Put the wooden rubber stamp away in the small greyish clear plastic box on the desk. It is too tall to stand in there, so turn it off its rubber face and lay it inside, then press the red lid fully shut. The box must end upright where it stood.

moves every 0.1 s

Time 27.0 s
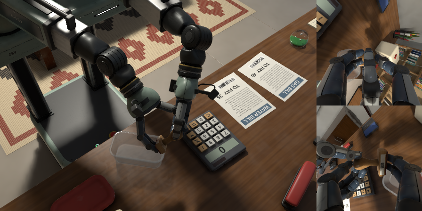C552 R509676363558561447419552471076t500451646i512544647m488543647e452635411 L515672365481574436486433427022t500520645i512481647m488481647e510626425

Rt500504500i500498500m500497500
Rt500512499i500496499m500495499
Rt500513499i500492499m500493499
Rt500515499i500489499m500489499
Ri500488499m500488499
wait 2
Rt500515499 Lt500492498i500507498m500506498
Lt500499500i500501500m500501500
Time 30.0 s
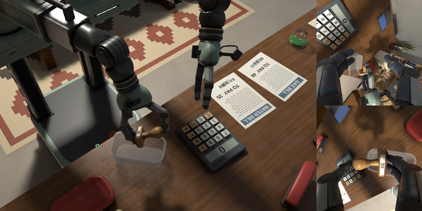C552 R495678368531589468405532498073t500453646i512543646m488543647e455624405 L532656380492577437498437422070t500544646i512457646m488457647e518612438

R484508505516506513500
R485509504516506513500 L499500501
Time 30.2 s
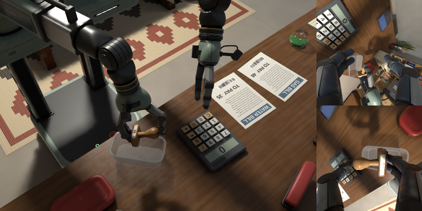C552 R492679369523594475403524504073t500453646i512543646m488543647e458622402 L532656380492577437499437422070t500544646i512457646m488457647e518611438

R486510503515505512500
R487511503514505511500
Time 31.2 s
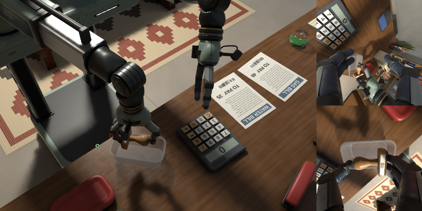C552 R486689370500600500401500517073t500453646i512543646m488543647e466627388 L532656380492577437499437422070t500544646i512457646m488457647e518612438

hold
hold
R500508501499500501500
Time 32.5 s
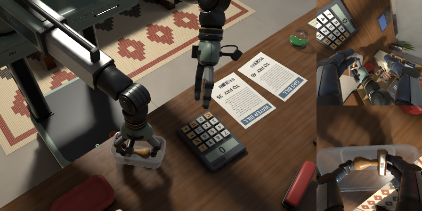C552 R486708371497600498401498516073t500453646i512543646m488543647e468642389 L532656380492577437499437422070t500544646i512457646m488457647e518612438

Rt500511500i500491500m500491500
Rt500504500i500497500m500497500
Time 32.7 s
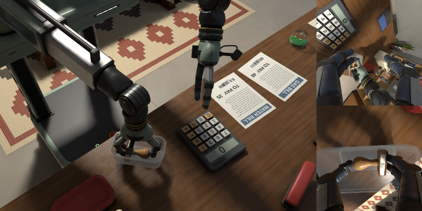C552 R486708371498600498401498516073t500453646i512544647m488543647e468643389 L532656380492577437499437422070t500544646i512457646m488457647e518612438

Rt500499500i500501500m500501500
Rt500497500i500503500m500503500
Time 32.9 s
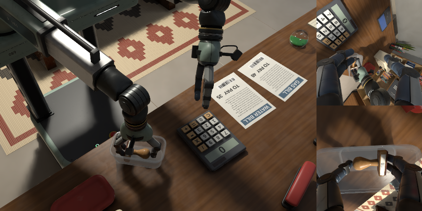C552 R486708371498600498401498516076t500452645i512545647m488544647e468643389 L532656380492577437499437422070t500544646i512457646m488457647e518612438

Rt500495500i500505500m500505500
Rt500494500i500507500m500507500
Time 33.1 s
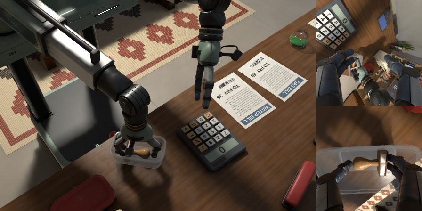C552 R486708371497600498401498516081t500449646i512547647m488547647e468643389 L532656380492577437499437422070t500544646i512457646m488457647e518612438

Rt500497500i500505500m500505500
Ri500502500
Rt500501500
hold
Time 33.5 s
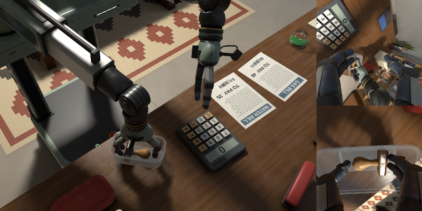C552 R486708371497600498401498516086t500448646i512551647m488551647e468643389 L532656380492577437499437422070t500544646i512457646m488457647e518612438

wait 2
R500489500
R500477500t500494500i500506500m500506500
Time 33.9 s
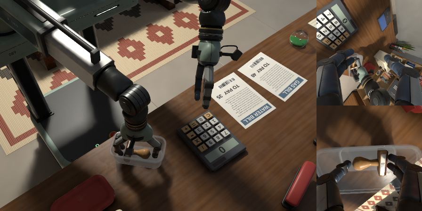C552 R486708371497600498401498516086t500448646i512551647m488551647e468643389 L532656380492577437499437422070t500544646i512457646m488457647e518612438

R499464501500499499500t500486500i500515500m500515500
R498458500500497499500t500486500
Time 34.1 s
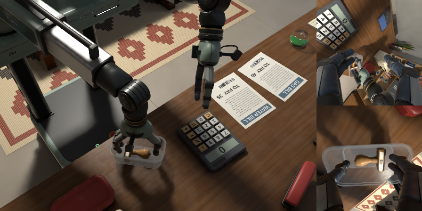C552 R486702370498600498401498516097t500442646i512557647m488557647e468638389 L532656380492577437499437422070t500544646i512457646m488457647e518612438

R494462496499491497500
R490470491497485496500
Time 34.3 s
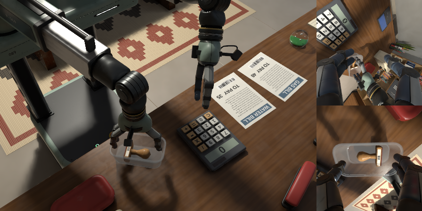C552 R486695370499600497401499513114t500434646i512565647m488565647e467632389 L532656380492577437499437422070t500544646i512457646m488457647e518612438

R486480488496480494500
R484485486496478493500
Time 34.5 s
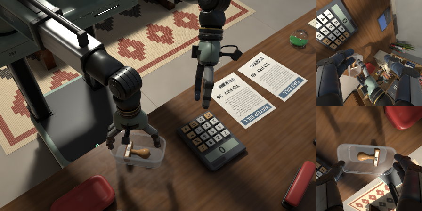C552 R484691368502600495400503502115t500433646i512565647m488565647e463629389 L532656380492577437499437422070t500544646i512457646m488457647e518612438

R484490485496477493500
R484492485496477493500
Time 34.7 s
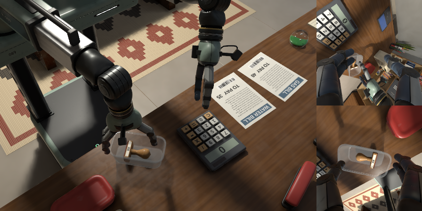C552 R481689365507600494401507488116t500433646i512565647m488565647e458628388 L532656380492577437499437422070t500544646i512457646m488457647e518612438

R484494486496477494500
R484495486496477494500
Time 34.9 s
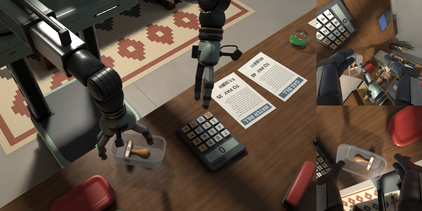C552 R479688363512599493404510475116t500433646i512565647m488565647e453627386 L532656380492577437499437422070t500544646i512457646m488457647e518612438

R485496486496477493500
R485496487496477493500
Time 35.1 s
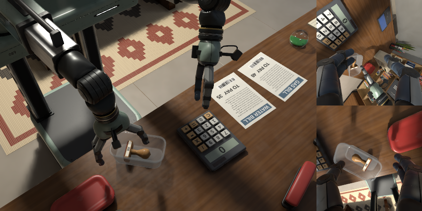C552 R477688360517598493408513462116t500433646i512565647m488565647e449627385 L532656380492577437499437422070t500544646i512457646m488457647e518612438

R485497487496478493500
R486497487496478493500
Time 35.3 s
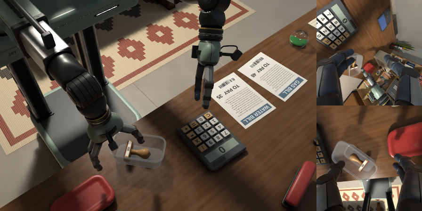C552 R474687358522597493415515450116t500433646i512565647m488565647e444627383 L532656380492577437499437422070t500544646i512457646m488457647e518612438

R486498487497477493500
R486498487496477493500
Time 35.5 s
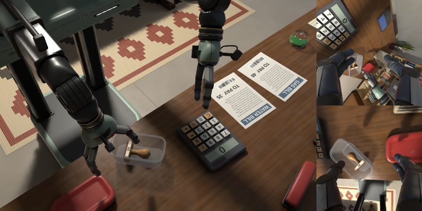C552 R472687356526596494423518439116t500433646i512565647m488565647e440627381 L532656380492577437499437422070t500544646i512457646m488457647e518612438

R486498487496477493500
R487499488496477494500
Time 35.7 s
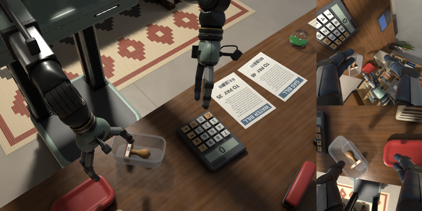C552 R470686354531595496433519429116t500433646i512565647m488565647e436628378 L532656380492577437499437422070t500544646i512457646m488457647e518612438

R487499487496477494500
R487499487496477494500
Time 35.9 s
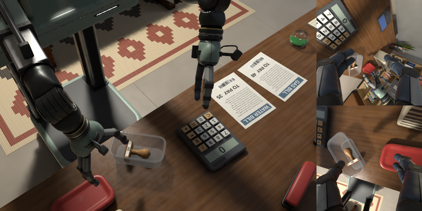C552 R468686352534594499444519420116t500433646i512565647m488565647e433628375 L532656380492577437499437422070t500544646i512457646m488457647e518612438

R486499487496478493500
R486499487496478493500
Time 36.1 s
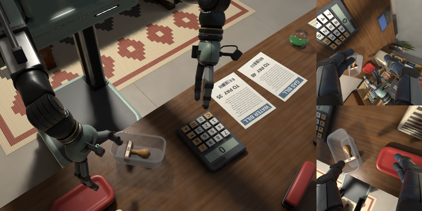C552 R466686349538593501455519413116t500433646i512565647m488565647e430629372 L532656380492577437499437422070t500544646i512457646m488457647e518612438

R486500487497477493500
R487500487497477493500
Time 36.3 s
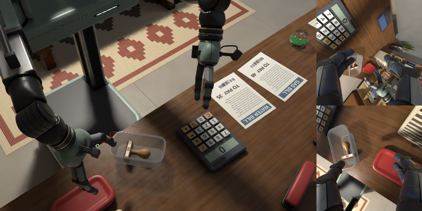C552 R464686347541591505468519407116t500433646i512565647m488565647e426629368 L532656380492577437499437422070t500544646i512457646m488457647e518612438

R487500487496477493500
R486500487496477493500
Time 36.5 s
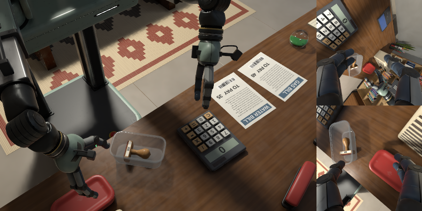C552 R462686345544589509482518403116t500433646i512565647m488565647e424630364 L532656380492577437499437422070t500544646i512457646m488457647e518612438

R486501487496477493500
R486501486496477493500
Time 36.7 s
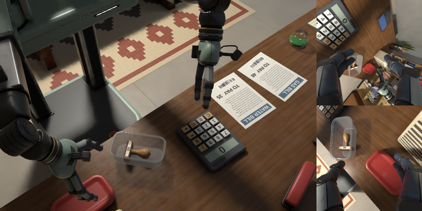C552 R460686343546588513496517401116t500433646i512565647m488565647e421631359 L532656380492577437499437422070t500544646i512457646m488457647e518612438

R486501486496477493500
R486501485496477494500
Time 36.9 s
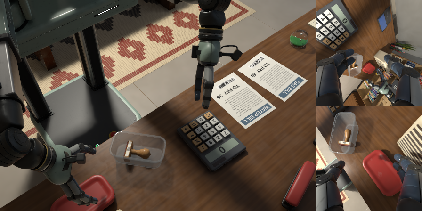C552 R458686340548586517510514401116t500433646i512565647m488565647e419632355 L532656380492577437499437422070t500544646i512457646m488457647e518612438

R486502485496478494500
R485502485497478494500
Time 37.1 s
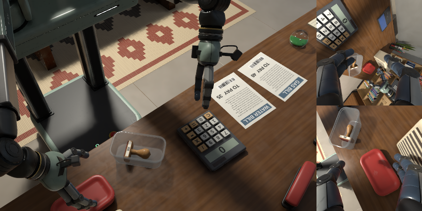C552 R455687338548585521523511403116t500433646i512565647m488565647e417633350 L532656380492577437499437422070t500544646i512457646m488457647e518612438

R485503485497479494500
R486503486497480494500
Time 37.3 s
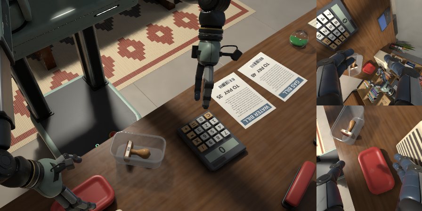C552 R453687335548584526535509407116t500433646i512565647m488565647e415634344 L532656380492577437499437422070t500544646i512457646m488457647e518612438

R487504487497482494500
R488505487497484495500
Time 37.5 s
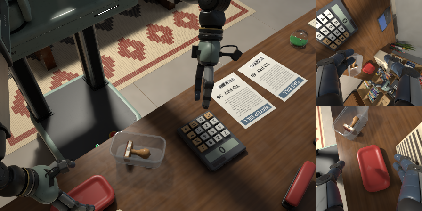C552 R451688333548582530546506411116t500433646i512565647m488565647e413635340 L532656380492577437499437422070t500544646i512457646m488457647e518612438

R489506489498486496500
R490506490498488497500
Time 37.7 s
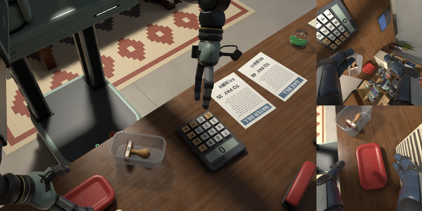C552 R449689331548582533553503416116t500433646i512565647m488565647e412636336 L532656380492577437499437422070t500544646i512457646m488457647e518612438

R492507493498490497500
R495507495498492498500
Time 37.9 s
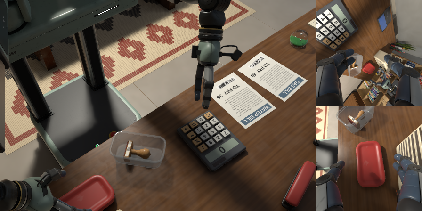C552 R447690329547581535559501419116t500433646i512565647m488565647e412638333 L532656380492577437499437422070t500544646i512457646m488457647e518612438

R497505498499495498500
R498503499500497499500
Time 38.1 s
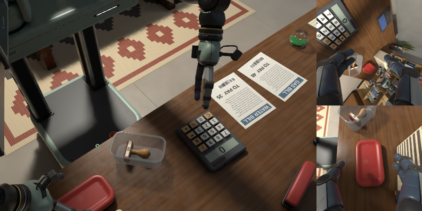C552 R447691329546581536562500421116t500433646i512565647m488565647e411639332 L532656380492577437499437422070t500544646i512457646m488457647e518612438

hold
hold
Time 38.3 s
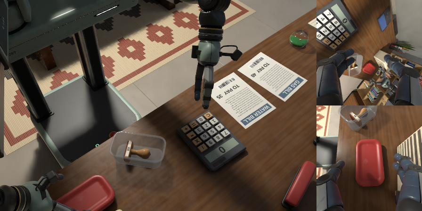C552 R447691329546580537563500422116t500433646i512565647m488565647e411639331 L532656380492577437499437422070t500544646i512457646m488457647e518612438

hold
R502509502t500502500
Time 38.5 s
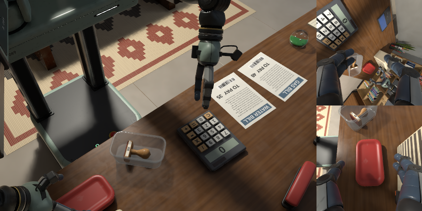C552 R446691329546580537563500422116t500433646i512565647m488565647e411639331 L532656380492577437499437422070t500544646i512457646m488457647e518612438

R503519504t500508501i500495501m500495501
R505528505499500501500t500503500i500497500m500497500
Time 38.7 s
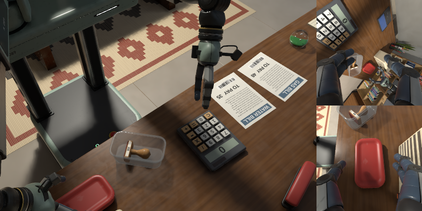C552 R447695329546580537563500422109t500437646i512563647m488564647e412641332 L532656380492577437499437422070t500544646i512457646m488457647e518612438

R505531505t500509501i500493501m500493501
R505530505t500498500i500501500m500501500
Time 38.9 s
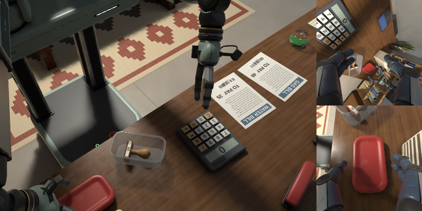C552 R448700330546581537563500422104t500440646i512561647m488561647e413645332 L532656380492577437499437422070t500544646i512457646m488457647e518612438

R504527504t500507501i500495501m500495501
R503522503t500496499i500502499m500502499
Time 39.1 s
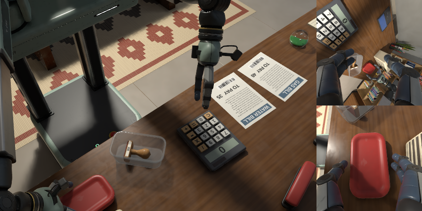C552 R449705331546581537563500422102t500441647i512560648m488560648e414649333 L532656380492577437499437422070t500544646i512457646m488457647e518612438

R502517503i500502499
R501511502
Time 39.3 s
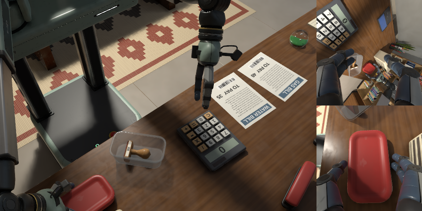C552 R449708331546581537563500422107t500438646i512562647m488562647e414652333 L532656380492577437499437422070t500544646i512457646m488457647e518612438

hold
hold
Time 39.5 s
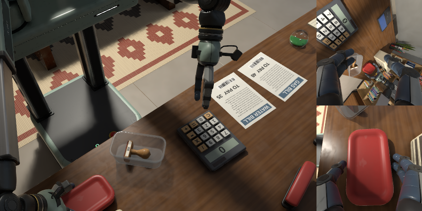C552 R449709331546581536563500422109t500437646i512563647m488562647e414653333 L532656380492577437499437422070t500544646i512457646m488457647e518612438

Rt500507500i500494500m500494500
Rt500513500i500488500m500488500
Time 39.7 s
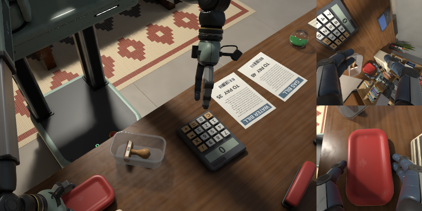C552 R449709331546581536563500422103t500440646i512560647m488559647e414654333 L532656380492577437499437422070t500544646i512457646m488457647e518612438

Ri500488500m500488500
Ri500488500m500488500
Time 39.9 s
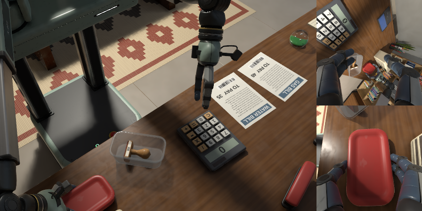C552 R449709331546581536563500422094t500444645i512555646m488555646e414654333 L532656380492577437499437422070t500544646i512457646m488457647e518612438

Rt500501501i500496501m500496501
Rt500516501i500488501m500488501
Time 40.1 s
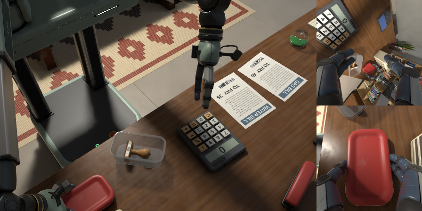C552 R449709331546581536563500422094t500442645i512553647m488553647e414654333 L532656380492577437499437422070t500544646i512457646m488457647e518612438

Rt500530499i500480500m500480500
Rt500533498i500477499m500477499
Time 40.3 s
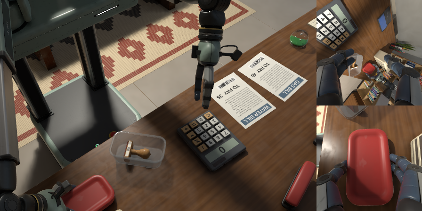C552 R449709331546581536563500422092t500445646i512553647m488553647e414654333 L532656380492577437499437422070t500544646i512457646m488457647e518612438

Rt500535496i500473498m500473498
hold
hold
Rm500472498
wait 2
R500489502500501500500
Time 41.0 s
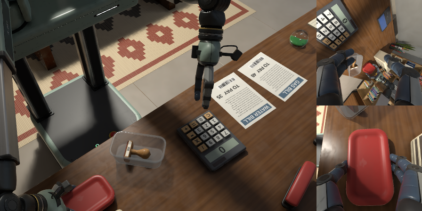C552 R449709331546581536563500422091t500445645i512553647m488553647e414654333 L532656380492577437499437422070t500544646i512457646m488457647e518612438

R501479503499504500500
R505467508499507500500
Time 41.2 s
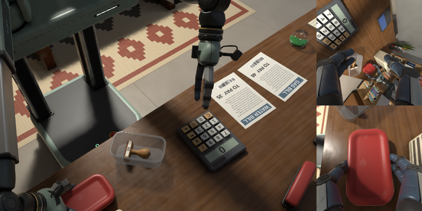C552 R450706331546581536562500421091t500445645i512553647m488553647e414651334 L532656380492577437499437422070t500544646i512457646m488457647e518612438

R510462514498511499500
R518460522498515499500
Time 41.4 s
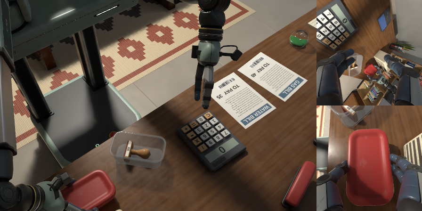C552 R451700333548582532557499418091t500445645i512553647m488553647e414646338 L532656380492577437499437422070t500544646i512457646m488457647e518612438

R524461530497519499500
R529465535497521499500
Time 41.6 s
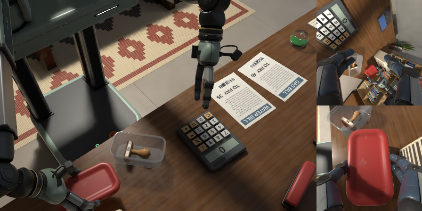C552 R455693337551582526548497413091t500445645i512553647m488553647e415640346 L532656380492577437499437422070t500544646i512457646m488457647e518612438

R530471537496522499500
R531477539496522498500
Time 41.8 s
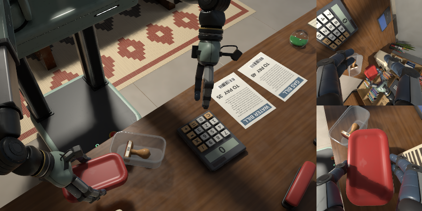C552 R460688343554582517537495407091t500445645i512553647m488553647e417635357 L532656380492577437499437422070t500544646i512457646m488457647e518612438

R532481539496522498500
R532485540497522498500
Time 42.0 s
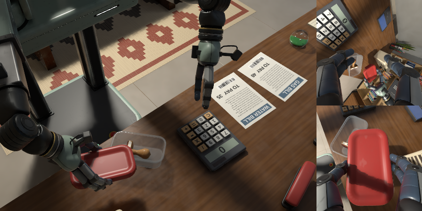C552 R465685349557582508524493403091t500445645i512553647m488553647e420633368 L532656380492577437499437422070t500544646i512457646m488457647e518612438

R532489539497521499500
R531493538497519499500
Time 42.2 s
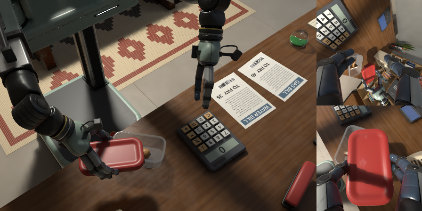C552 R471683355557582500512491401091t500445645i512553647m488553647e423631379 L532656380492577437499437422070t500544646i512457646m488457647e518612438

R530496536497517499500
R528501534497515498500
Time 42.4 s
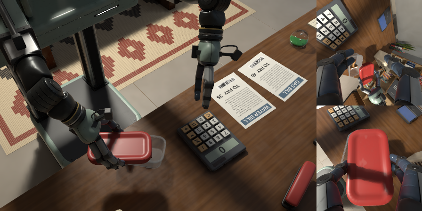C552 R476682361557582492501489401091t500445645i512553647m488553647e427631388 L532656380492577437499437422070t500544646i512457646m488457647e518612438

R526506531497514499500
R521511525498511499500
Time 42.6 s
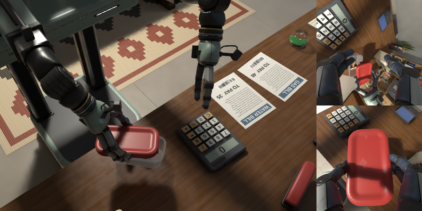C552 R481683366557581486493488401091t500445645i512553647m488553647e430631396 L532656380492577437499437422070t500544646i512457646m488457647e518612438

R516515519499509499500
R509517513499506499500
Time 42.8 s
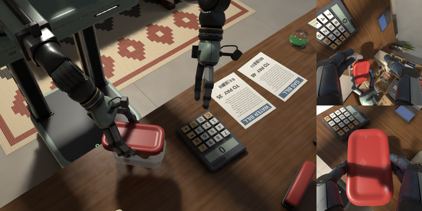C552 R484685370556581482487487402091t500445645i512553647m488553647e433633401 L532656380492577437499437422070t500544646i512457646m488457647e518612438

R505515508499504500500
R501511504
